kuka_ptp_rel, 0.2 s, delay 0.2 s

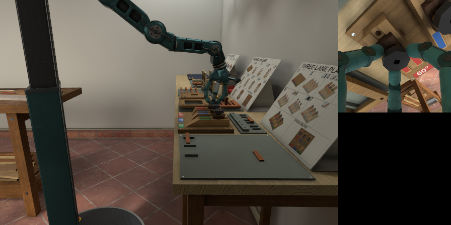R joints 16 43 40 6 -59 166, 584 -143 78, -26 2 -97, -96 7 26, 35, tips 0 -26 152, 23 13 153, -21 12 152. Torso joints 841. Base. Camera -27 -1055 321, 38 89 -26, 92 -39 -1

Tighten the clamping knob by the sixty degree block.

PTP_REL {A1 0.11, A2 0.33, A3 -0.63, A4 8.44, A5 -6.17, A6 -25.92}
GRIP(41.4)
SET_index({index_x 1.4, index_y 0.2, index_z -1.0})
SET_middle({middle_x -1.9, middle_y 1.5, middle_z 0.0})
